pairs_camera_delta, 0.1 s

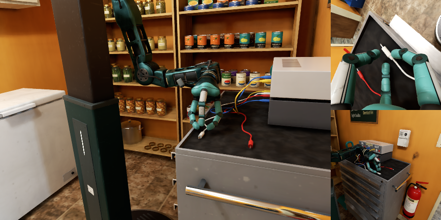R 116 44 758, -16 92 -36, 26 39 88, 26, tips 0 -21 153, 19 11 153, -19 11 152. Base. Camera 1272, -5 -95 -30

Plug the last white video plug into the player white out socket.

position x=-4 y=+13 z=-8 rotation rx=+0.0 ry=-0.3 rz=-0.1 grip=+1 thumb thumb_x=+0 thumb_y=+0 thumb_z=+0 index index_x=+0 index_y=+0 index_z=+0 middle middle_x=+0 middle_y=+0 middle_z=+1 | base forward=+0 left=+0 turn_left=+0.0
